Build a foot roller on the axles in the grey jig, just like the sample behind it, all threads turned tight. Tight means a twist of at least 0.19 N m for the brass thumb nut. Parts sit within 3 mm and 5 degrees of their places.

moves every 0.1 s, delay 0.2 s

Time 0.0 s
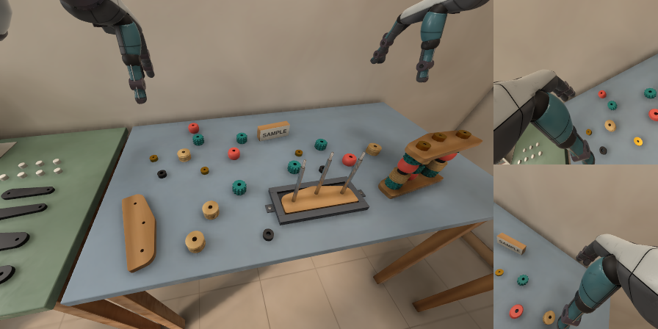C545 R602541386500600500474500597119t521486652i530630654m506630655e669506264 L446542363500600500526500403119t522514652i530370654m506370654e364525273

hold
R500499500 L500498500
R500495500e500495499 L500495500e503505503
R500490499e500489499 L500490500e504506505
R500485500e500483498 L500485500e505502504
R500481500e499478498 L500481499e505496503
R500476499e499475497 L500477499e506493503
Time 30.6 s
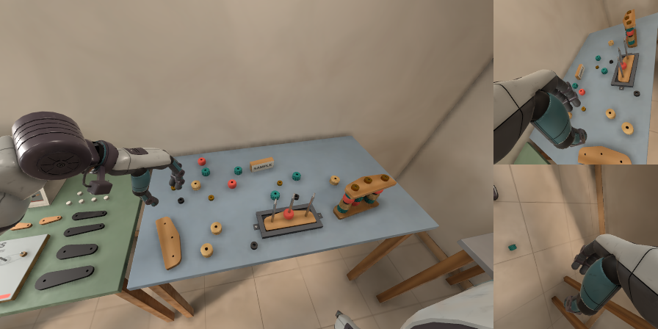C545 R606734268566576499449545573060t521518653i534598654m509598654e661595256 L449602332501600500443500418050t521477653i534407654m509407655e346574243

R500516500e501516499 Le498514511
R500516500500500500500e501517499 Le498514511
R500517500e500518498 Le499515512
R500518502e500519498 Le499515512
R500519501e500520498 Le499515513
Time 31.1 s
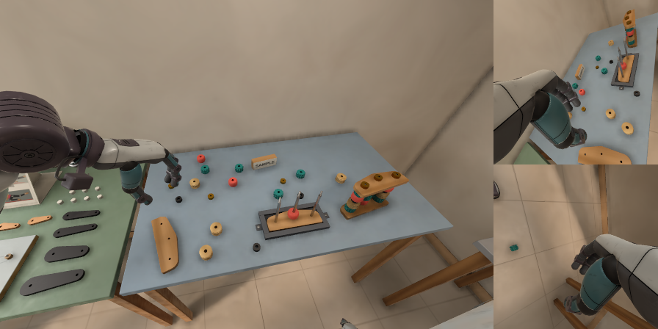C545 R607732262566575499449545573060t521518653i534598654m509598654e663592250 L451591326501600500443500418050t521477653i534407654m509407655e346571242

R499520500e500521498 Le499516513
R499520501e500521498 L501499500e500515513
R500521500e500521498 Le500514513
R500522501e500522497 Le500514513
R500522501e500522497 Le500515513
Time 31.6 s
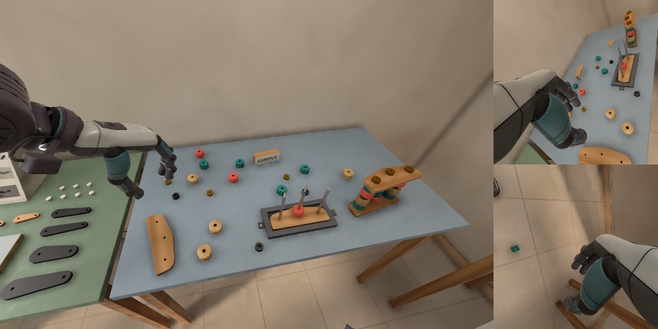C545 R609730257566575499449545573060t521518653i534598654m509598654e665591244 L452578321501600500443500418050t521477653i534407654m509407655e347567243

R499522501e500522497 Le501514513
R499523500e499522496 Le501513512
R500523500e498522495 L500500500e501512511
R501522500e499521496 Le501511511
R501522500e499521496 Le501512512
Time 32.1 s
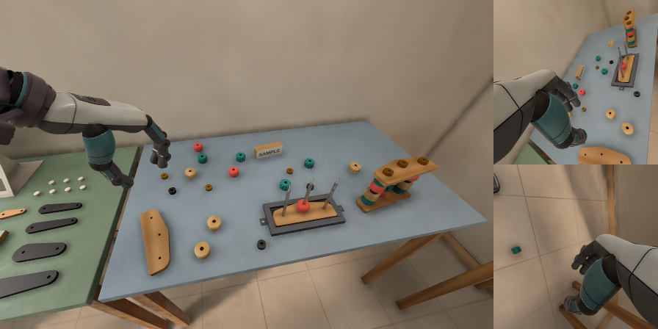C545 R609729254566576499449545573060t521518653i534598654m509598654e665590238 L453565318501600500443500418050t521477653i534407654m509407655e348562246

R500522501e499521497 Le501511512
R500520501e499520497 Le501511512
R499520501e499520497 Le502511512
R499520500e499520497 Le502510512
R500521500e499520497 Le501509512
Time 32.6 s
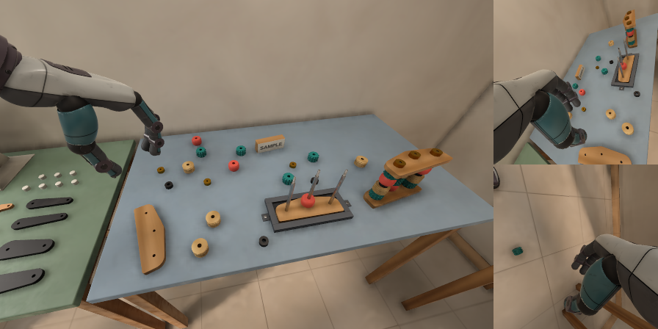C545 R610730252566575499449545573060t521518653i534598654m509598654e666590234 L454554315501600500443500418050t521477653i534407654m509407655e349556249

R500521500e499521497 Le502510512
R500521500e499521497 Le502510513
R500522500e499522496 Le502510513
R500523500e499522496 Le502510514
R500523500e499522497 Le503510514
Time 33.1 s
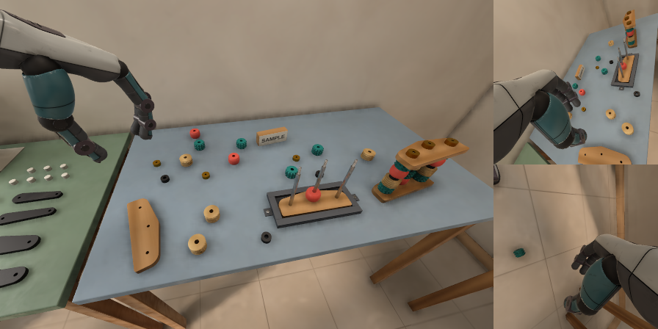C545 R611729249566575499449545573060t521518653i534598654m509598654e666589230 L454543313501600500443500418050t521477653i534407654m509407655e351551253

R500522501e499522497 L500500500e503510514
R500522501e499521498 Le503509514
R500521500e499521498 Le503509513
R500521500e499520497 Le503508513
R499520499e499520497 L500501500e503508513
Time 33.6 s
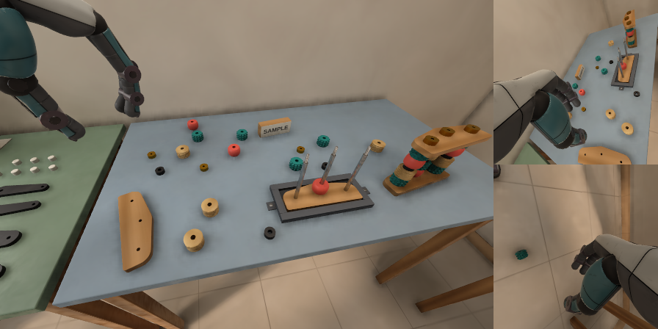C545 R612729246566575499449545573060t521518653i534598654m509598654e666589225 L455530309500600500443500418050t521477653i534407654m509407655e353543257

R500519500e500519498 Le503508513
R500518501e500518499 Le503508514
R500518500e500518499 L500500500e503508514
R500517500e501517500 Le503507514
R500515500e500516499 Le503507512
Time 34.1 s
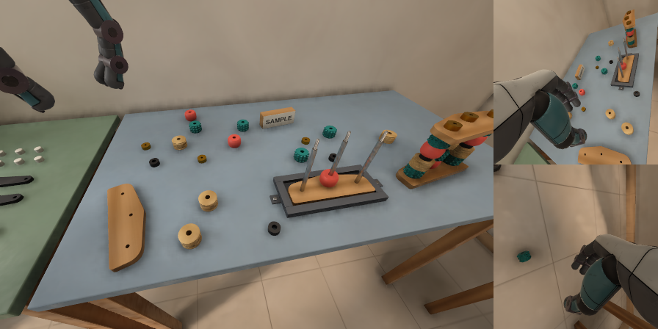C545 R613727242566575499449545573060t521518653i534598654m509598654e667587220 L456518306500600500443500418050t521477653i534407654m509407655e356536260

R500514500e500514498 L500501500e503506510
R500514500501500500500e499513497 Le502505509
R500513500e499513497 Le502505508
R500511501e499511497 Le502504507
R500511500e499510496 Le502504507
